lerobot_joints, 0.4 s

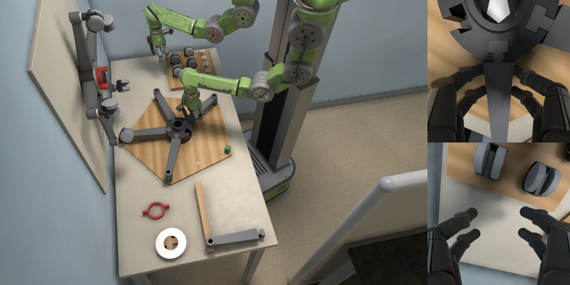R joints 48 -14 50 65 136 125 -3, 342 -493 103, 0 0 -100, -1 100 0, 61, tips 19 -38 146, 18 39 146, -18 39 146, -18 -38 146. L joints -45 -3 32 63 144 113 -67, 371 -92 41, -1 -1 -100, 26 -97 0, 37, tips 18 26 146, 18 -27 147, -18 -24 147, -18 26 147. Torso joints 829. Base. Camera 803 806 1259, -30 -48 -82, -86 52 1
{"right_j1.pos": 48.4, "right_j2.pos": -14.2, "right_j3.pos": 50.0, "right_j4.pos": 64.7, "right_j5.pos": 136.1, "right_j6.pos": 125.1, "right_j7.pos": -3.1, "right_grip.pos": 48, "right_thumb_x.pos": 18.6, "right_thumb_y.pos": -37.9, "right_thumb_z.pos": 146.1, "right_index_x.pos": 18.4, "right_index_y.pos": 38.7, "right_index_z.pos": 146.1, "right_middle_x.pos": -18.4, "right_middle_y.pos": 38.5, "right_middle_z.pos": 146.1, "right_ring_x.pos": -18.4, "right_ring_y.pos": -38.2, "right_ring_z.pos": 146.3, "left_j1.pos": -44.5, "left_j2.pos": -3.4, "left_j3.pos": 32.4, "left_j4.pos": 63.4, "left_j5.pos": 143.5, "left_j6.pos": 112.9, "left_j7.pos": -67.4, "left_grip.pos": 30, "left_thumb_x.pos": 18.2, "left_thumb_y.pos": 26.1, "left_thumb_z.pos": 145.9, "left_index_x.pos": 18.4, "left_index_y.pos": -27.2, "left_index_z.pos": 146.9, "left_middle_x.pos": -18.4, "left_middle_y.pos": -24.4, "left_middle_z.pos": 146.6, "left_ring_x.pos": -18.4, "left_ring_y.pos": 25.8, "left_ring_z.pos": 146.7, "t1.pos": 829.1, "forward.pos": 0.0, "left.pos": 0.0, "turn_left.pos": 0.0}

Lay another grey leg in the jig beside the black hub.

{"right_j1.pos": 48.4, "right_j2.pos": -14.3, "right_j3.pos": 50.1, "right_j4.pos": 64.8, "right_j5.pos": 136.1, "right_j6.pos": 125.1, "right_j7.pos": -3.1, "right_grip.pos": 48, "right_thumb_x.pos": 18.6, "right_thumb_y.pos": -37.8, "right_thumb_z.pos": 146.1, "right_index_x.pos": 18.4, "right_index_y.pos": 38.5, "right_index_z.pos": 146.1, "right_middle_x.pos": -18.4, "right_middle_y.pos": 38.3, "right_middle_z.pos": 146.1, "right_ring_x.pos": -18.4, "right_ring_y.pos": -38.0, "right_ring_z.pos": 146.3, "left_j1.pos": -42.3, "left_j2.pos": -8.2, "left_j3.pos": 39.0, "left_j4.pos": 67.9, "left_j5.pos": 138.4, "left_j6.pos": 122.1, "left_j7.pos": -70.6, "left_grip.pos": 38, "left_thumb_x.pos": 18.2, "left_thumb_y.pos": 31.8, "left_thumb_z.pos": 146.0, "left_index_x.pos": 18.4, "left_index_y.pos": -32.6, "left_index_z.pos": 146.7, "left_middle_x.pos": -18.4, "left_middle_y.pos": -32.4, "left_middle_z.pos": 146.5, "left_ring_x.pos": -18.4, "left_ring_y.pos": 32.2, "left_ring_z.pos": 146.5, "t1.pos": 829.1, "forward.pos": 0.0, "left.pos": 0.0, "turn_left.pos": 0.0}
